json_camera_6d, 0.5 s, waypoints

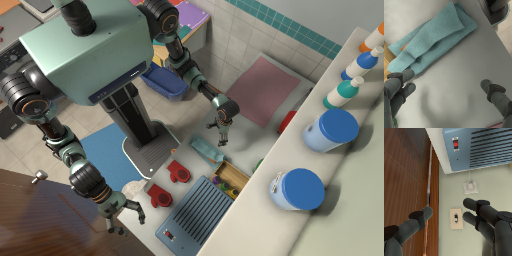R -202 332 752, 50 78 38, 76 -60 24, 45, tips 0 -32 145, 12 31 146, -12 30 146. L 138 30 1133, -7 44 90, -19 -89 42, 100, tips 0 59 145, 12 -58 146, -12 -58 147. Base. Camera 2033, 0 -37 -93
{"right": {"position": [-0.202, 0.332, 0.752], "rotation": [-0.416, -0.175, 0.892, 0.762, -0.602, 0.237], "gripper": 0.045, "thumb": [0.000, -0.032, 0.145], "index": [0.012, 0.031, 0.146], "middle": [-0.012, 0.030, 0.146]}, "left": {"position": [0.138, 0.030, 1.133], "rotation": [-0.979, 0.143, -0.144, -0.191, -0.886, 0.422], "gripper": 0.100, "thumb": [0.000, 0.059, 0.145], "index": [0.012, -0.058, 0.146], "middle": [-0.012, -0.058, 0.147]}, "base": [0.000, 0.000, 0.000]}

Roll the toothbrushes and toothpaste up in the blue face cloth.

{"right": {"position": [-0.202, 0.333, 0.752], "rotation": [-0.416, -0.176, 0.892, 0.762, -0.602, 0.237], "gripper": 0.045, "thumb": [0.000, -0.032, 0.145], "index": [0.012, 0.031, 0.147], "middle": [-0.012, 0.031, 0.146]}, "left": {"position": [0.107, 0.085, 1.131], "rotation": [-0.930, -0.350, 0.113, 0.366, -0.851, 0.378], "gripper": 0.100, "thumb": [0.000, 0.059, 0.145], "index": [0.012, -0.058, 0.146], "middle": [-0.012, -0.058, 0.147]}, "base": [0.000, 0.000, 0.000]}
